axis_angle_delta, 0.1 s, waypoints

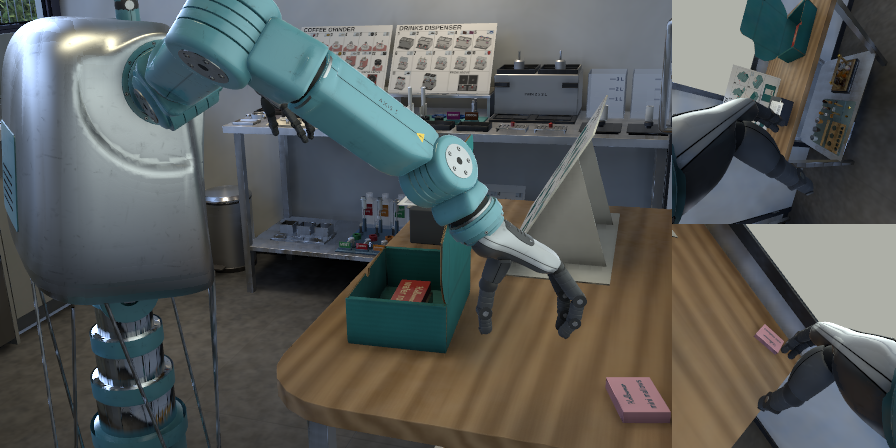R 349 -638 125, 0 0 -100, 84 -54 0, 76, tips 15 1 125, 21 92 126, 4 92 125. L 461 265 203, 33 9 -94, -26 97 0, 92, tips 15 7 125, 21 -100 126, 4 -100 126. Base. Camera -240 -1293 539, 44 84 -31, 88 -47 -5

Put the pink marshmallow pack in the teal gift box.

right position: 7.9 -3.7 -1.1; rotation: -0.11 -0.11 0.99 0.9; gripper: 7.5; thumb: 0.0 0.1 0.0; index: 0.0 -0.1 0.0; middle: 0.0 0.0 0.0
left position: 0.0 0.0 0.0; rotation: -0.39 -0.03 0.92 0.8; gripper: 9.2; thumb: 0.0 0.0 0.0; middle: 0.0 0.0 0.0
base: 0.0 0.0 0.0
